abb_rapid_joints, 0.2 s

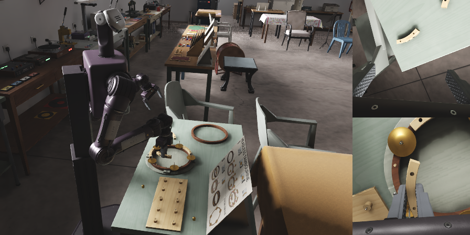R joints -25 7 -16 127 -6 -101 71, 298 -140 89, 0 0 -100, 74 68 0, 13. L joints -21 -6 16 137 -2 -87 -79, 399 320 194, 46 13 -88, -78 -41 -47, 110. Torso joints 826. Base. Camera -151 -1359 973, 35 82 -45, 93 -37 3
T_ROB_R: MoveAbsJ [-25.5,6.7,-16.4,127.3,-5.8,-101.1,70.7], vmax, fine, tool0;
T_ROB_R: g_MoveTo 13.3;
T_ROB_L: MoveAbsJ [-20.6,-6.2,15.6,137.2,-1.8,-87.2,-78.8], vmax, fine, tool0;
T_ROB_L: g_MoveTo 110.0;
Set_torso [826.0];
Set_base [0.0,0.0,0.0];

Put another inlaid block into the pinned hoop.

T_ROB_R: MoveAbsJ [-28.4,7.0,-14.6,127.5,-5.7,-98.3,69.2], vmax, fine, tool0;
T_ROB_R: g_MoveTo 0.3;
T_ROB_L: MoveAbsJ [-20.7,-6.2,15.6,137.3,-1.8,-87.2,-78.8], vmax, fine, tool0;
Set_base [-0.1,0.1,0.0];
